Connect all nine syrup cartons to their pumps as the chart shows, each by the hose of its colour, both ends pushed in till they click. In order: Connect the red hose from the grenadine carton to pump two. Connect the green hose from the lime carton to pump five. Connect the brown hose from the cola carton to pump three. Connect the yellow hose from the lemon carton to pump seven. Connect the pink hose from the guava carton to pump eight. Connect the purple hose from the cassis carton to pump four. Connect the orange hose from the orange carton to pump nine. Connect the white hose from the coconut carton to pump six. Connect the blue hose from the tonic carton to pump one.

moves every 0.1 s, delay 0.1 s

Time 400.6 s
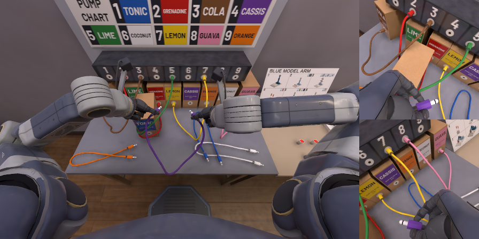C555 R515601319436570531573544552004t515532625i518559626m507545563r490543555l478542550e603557298 L474599324569570519565452441005t516469624i516442625m507455563r490457556l478458551e389583284 E500555

R492513513499515501500t504526490i503473488e461569513 L498503524498488498500
R492522520500516501500t504530487i504470485e468556502 L496505533497484497500
R492530526500516502500t504533485i505467483e476548494 L494508541496481497500
R492534529500515502500t504535484i507466482e480541491 L493508544496480497500
R493534530500514502500t504534484e482536489 L494507544497480496500
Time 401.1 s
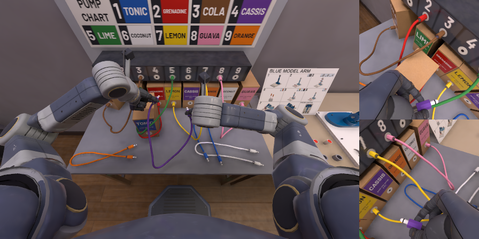C555 R510611331446570547584547528004t516533625i516559626m507545563r490543555l478542550e584592304 L471602343564569533576446464005t516469624i516442625m507455563r490457556l478458551e394583291 E500555

R495534530500513502500e483531488 L494507544498480496500
R497534530500512502500e484529486 L495507542498481496500
R502534531501511502500e485531482 L496506539499485497500
R507535533500509501500e486530480 L497504535499490498500
R513534534496507501500e486525482 L499503527500495499500
